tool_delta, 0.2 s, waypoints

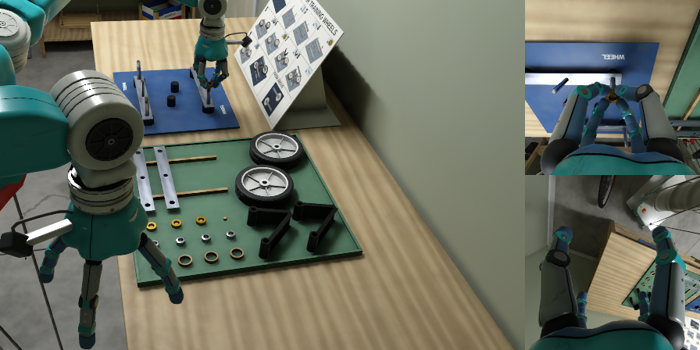R -124 503 439, -1 100 0, 12 0 99, 126, tips 0 -73 123, 72 0 123, 0 72 123, -72 0 123. L -69 732 1320, 0 100 1, 87 1 -49, 16, tips 0 14 122, 13 0 123, 0 -16 123, -16 0 123. Base. Camera 1677, 5 61 79, 100 -9 0

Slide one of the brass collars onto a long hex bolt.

R500500500 L500500503500500500485t500495498i493498497m499512495r511498495 B500500500
